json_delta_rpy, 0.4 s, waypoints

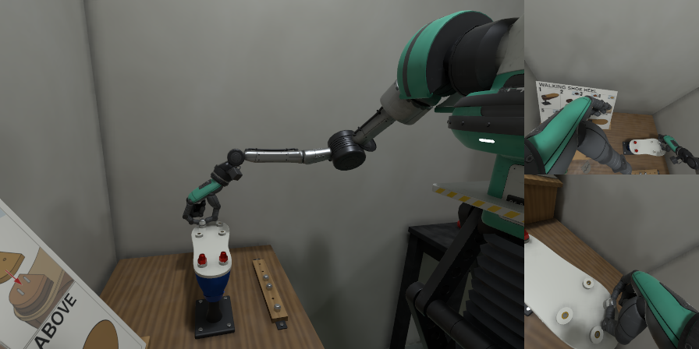R 522 -444 170, -1 0 -100, 100 6 -1, 5, tips 18 32 105, 18 60 107, 7 44 72, -9 40 64, -21 39 58. L 499 30 646, -4 -73 -68, -93 -23 29, 96, tips 15 12 123, 21 -106 124, 4 -106 125, -13 -107 122, -28 -104 102. Base. Camera 514 262 494, -23 -94 -24, -97 23 2

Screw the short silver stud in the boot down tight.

{"right": {"position": {"x": -1.9, "y": 0.5, "z": 0.0}, "rotation": {"roll": -0.1, "pitch": -0.2, "yaw": -43.2}, "grip": 0.00, "thumb": {"thumb_x": 0.2, "thumb_y": 7.1, "thumb_z": -1.9}, "index": {"index_x": 1.3, "index_y": -8.1, "index_z": -3.0}, "middle": {"middle_x": 0.0, "middle_y": 0.0, "middle_z": -3.9}, "ring": {"ring_x": -0.5, "ring_y": -0.1, "ring_z": -4.3}, "little": {"little_x": 0.0, "little_y": 0.0, "little_z": -2.8}}, "left": {"position": {"x": 0.1, "y": -0.3, "z": -0.1}, "rotation": {"roll": 0.1, "pitch": 0.1, "yaw": 0.1}}, "base": {"forward": 0.4, "left": -0.1, "turn_left": 0.0}}
